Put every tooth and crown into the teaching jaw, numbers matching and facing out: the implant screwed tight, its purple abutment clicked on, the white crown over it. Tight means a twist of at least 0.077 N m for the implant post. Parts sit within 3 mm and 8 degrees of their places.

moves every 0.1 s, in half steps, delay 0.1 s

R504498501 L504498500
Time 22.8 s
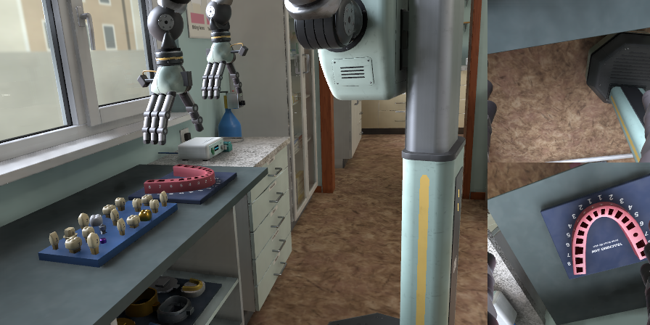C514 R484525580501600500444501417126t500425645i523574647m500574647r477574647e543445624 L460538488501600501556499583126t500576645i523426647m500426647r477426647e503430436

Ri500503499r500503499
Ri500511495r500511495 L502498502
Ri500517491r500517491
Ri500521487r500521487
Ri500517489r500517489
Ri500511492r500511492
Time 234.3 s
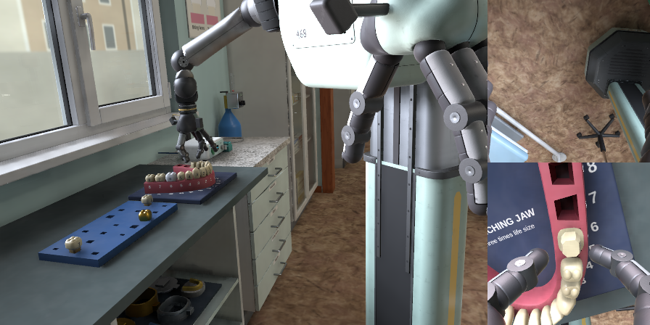C514 R450577595500600501562499579036t500473645i523594636m500526647r477594635e512465600 L533523334500600501457499590126t500576645i523426647m500426647r477426647e599417345

R466486402500520500500i500504496r500504497e453520492
R460494390500524500500i500504496e438522488
R460498388500528500500r500501499
R460500388500530500500i500504496
R459498384498532500500
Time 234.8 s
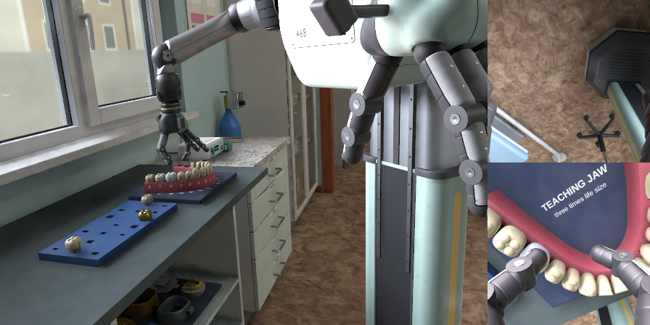C514 R440574569501600501576499565037t500472645i523598633m500527647r477602630e499469597 L533523333500600501457499590126t500576645i523426647m500426647r477426647e599417344

R460498386498534500500
R460498388500536502500
R460498386500538502500i500504496
R459498384498538500500
R460500386498536500500e413514430
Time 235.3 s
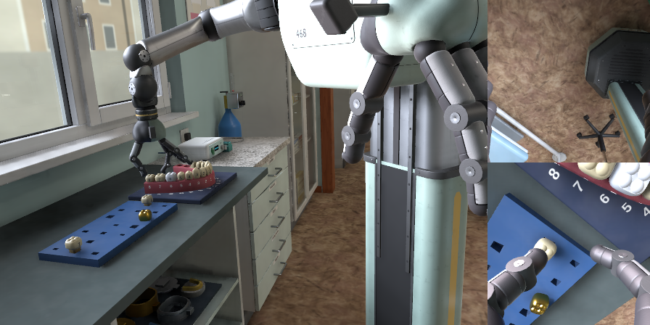C514 R429574538500600501593499538037t500472645i523598633m500527647r477602629e476475586 L533523333500600501457499590126t500576645i523426647m500426647r477426647e600416345

R462498386498536500500i500507494e416512422
R460496386498538500500e421508417
R462498388500536500500i500504496
R460498386500534502500i500501499e432500404
R462500388498534502500e437492397
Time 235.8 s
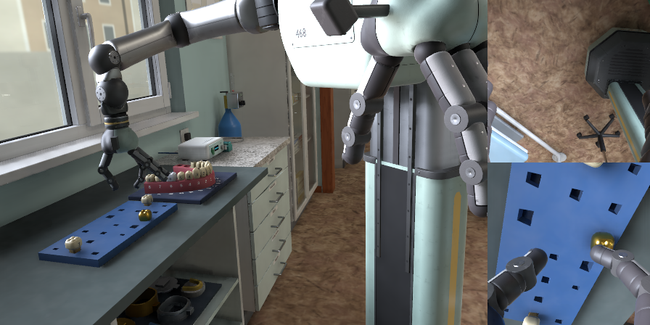C514 R417574507501600501600499504037t500472645i523603629m500527647r477602629e454478565 L533523333500600501457499590126t500576645i523426647m500426647r477426647e600416345

R458498386498532502500i500503497e444490392
R458500386500528500500i500503497e454500387
R463502394500524500500e464502390
R468506405500522502500e473496395
R474510423498516502500e481496410
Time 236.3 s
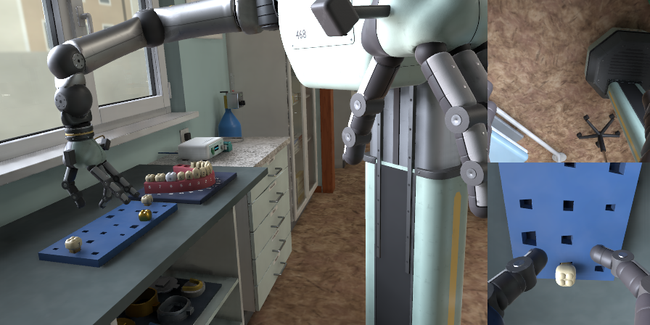C514 R406574477501600501597499476037t500472645i523601631m500527647r477602629e440477536 L533523333500600501457499590126t500576645i523426647m500426647r477426647e600416345

R478512438498512500500
R485514462
R494516481500504502500
R497510494
R500504500
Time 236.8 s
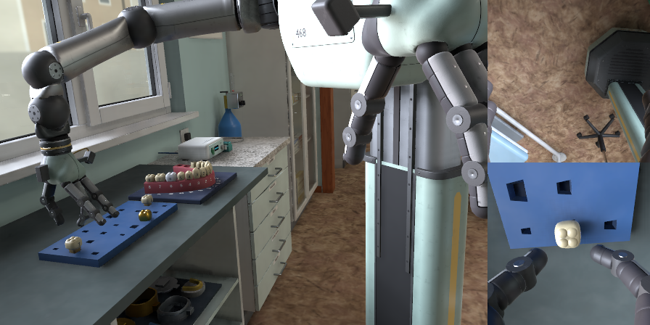C514 R401578462501600501594500466037t500472645i523601631m500527647r477602629e437478519 L533523333500600501457499590126t500576645i523426647m500426647r477426647e600416345

hold
R502498502
hold
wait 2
R500498504
hold
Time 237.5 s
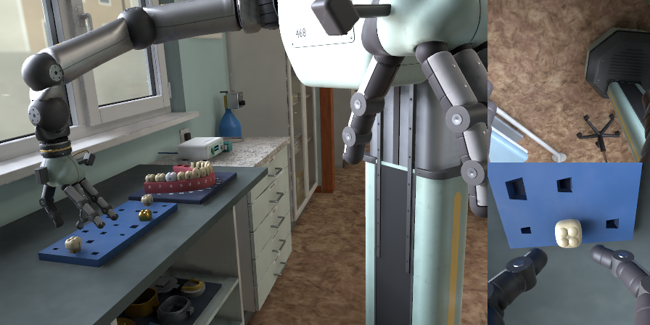C514 R401579462500600501594500466037t500472645i523601631m500527647r477602629e437478519 L533523333500600501457499590126t500576645i523426647m500426647r477426647e600416345

hold
hold
R502506502
R502514504
R502526504
R502532502498500500500
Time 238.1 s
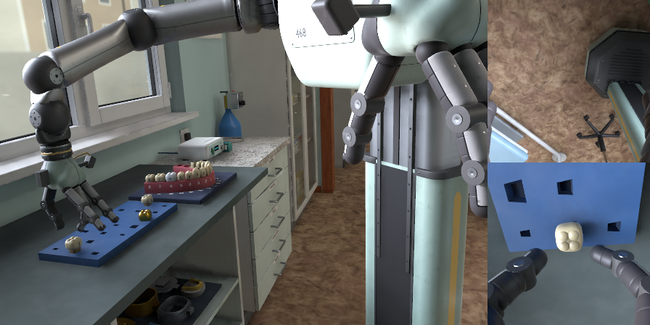C514 R401581462500600501594500466037t500472645i523601631m500527647r477602629e437479519 L533523333500600501457499590126t500576645i523426647m500426647r477426647e600416345

R502534502
R502530504
R502522502
R502516502
hold
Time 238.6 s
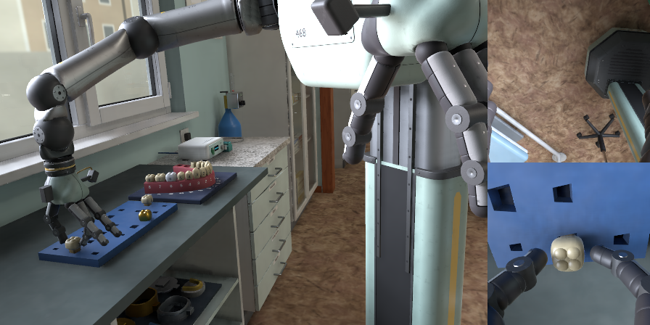C514 R401589462500600500594500466037t500472645i523601631m500527647r477602629e438484517 L533523333500600501457499590126t500576645i523426647m500426647r477426647e600416345

hold
R500498502
hold
Rt500501500i500502498m500498500
Rt500505500m500494500
hold
Rt500505500m500494500
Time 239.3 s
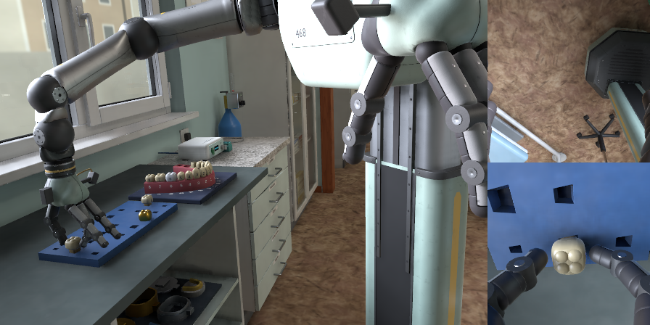C514 R401590462500600500594500466034t500473645i523600631m500525647r477602629e438484517 L533523333500600501457499590126t500576645i523426647m500426647r477426647e600416345

Rt500502500m500499499
Rt500503499i500502498m500494498r500499501
Rt500506498i500499501m500489496r500495504
Rt500508498i500495504m500486496r500494505
R502496502i500493505m500488496r500494505
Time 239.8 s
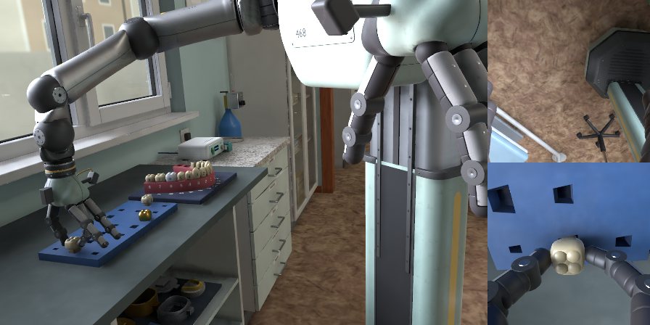C514 R401590462500600500594500466025t500477645i523599632m500520646r477601630e438484517 L533523333500600501457499590126t500576645i523426647m500426647r477426647e600416345

R502486502t500509497i500493505r500494505
R500470502i500493505r500494505
R500450502i500493504r500493505
R503436506500498500500i500493504
R509424525500492500500e496446529
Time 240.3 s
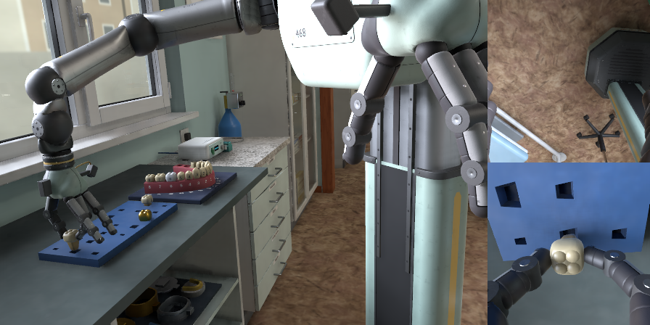C514 R401584462500600500594500466024t500477644i523589640m500519646r477592638e438481519 L533523333500600501457499590126t500576645i523426647m500426647r477426647e600416345

R516424548500486500500i500494503r500497502e500436552
R526442581500482498500i500494503r500496502e512452581
R535468606500478498500e523474602
R537486618500474498500i500496502
R537496618500470498500r500497502
